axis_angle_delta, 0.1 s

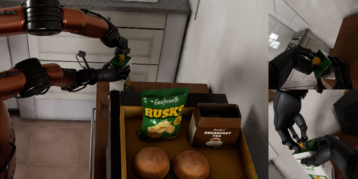R 555 348 1025, 54 82 -19, 84 -52 13, 59, tips 16 4 105, 17 75 105, 3 75 105, -9 75 102. L 557 359 1060, 4 1 -100, -47 -88 -3, 14, tips 4 -27 102, 21 -53 106, 4 -53 105, -11 -47 102. Camera 463 -847 2019, 10 73 -68, 99 -5 9

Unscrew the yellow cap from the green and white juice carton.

right position: 0.0 0.0 -0.6; rotation: 0.09 0.82 -0.57 1.4; gripper: 4.3; thumb: 0.4 4.7 -1.4; index: -0.1 -2.7 -0.4; middle: 0.0 -1.6 -0.3; ring: -0.1 -0.6 0.0
left position: -0.2 0.2 -0.2; rotation: -0.14 0.33 0.93 1.1; gripper: 0.0; thumb: 1.9 -3.5 -1.9; index: -0.5 2.6 -1.2; middle: 0.0 1.4 -0.6; ring: 0.0 -0.1 0.0
